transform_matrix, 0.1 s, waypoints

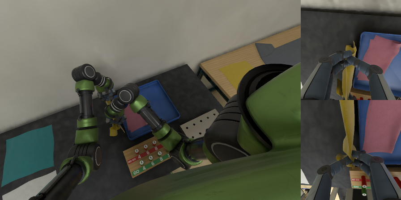R 415 13 126, 0 12 -99, 0 -99 -12, 0, tips 0 -4 141, 12 6 144, -12 7 144. L 581 12 126, 0 12 -99, -1 -99 -12, 0, tips 0 -1 139, 12 -5 144, -12 -3 143. Base. Camera 94 -29 821, 45 -22 -86, -43 -90 0
right matrix: 1.000 -0.002 -0.001 0.415 -0.002 -0.992 0.124 0.013 -0.001 -0.124 -0.992 0.126; gripper: 0.000; thumb: 0.000 -0.004 0.141; index: 0.012 0.006 0.144; middle: -0.012 0.007 0.144
left matrix: 1.000 -0.006 0.002 0.581 -0.006 -0.993 0.122 0.012 0.002 -0.122 -0.993 0.126; gripper: 0.000; thumb: 0.000 -0.001 0.139; index: 0.012 -0.005 0.144; middle: -0.012 -0.003 0.143
base: 0.000 0.000 0.000

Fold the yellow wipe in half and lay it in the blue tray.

right matrix: 1.000 -0.001 0.002 0.412 -0.001 -0.995 0.105 -0.021 0.002 -0.105 -0.995 0.102; thumb: 0.000 0.014 0.130; index: 0.012 -0.009 0.136; middle: -0.012 -0.011 0.135
left matrix: 1.000 0.005 0.002 0.578 0.005 -0.995 0.103 -0.021 0.003 -0.103 -0.995 0.103; thumb: 0.000 -0.015 0.130; index: 0.012 0.010 0.136; middle: -0.012 0.010 0.136
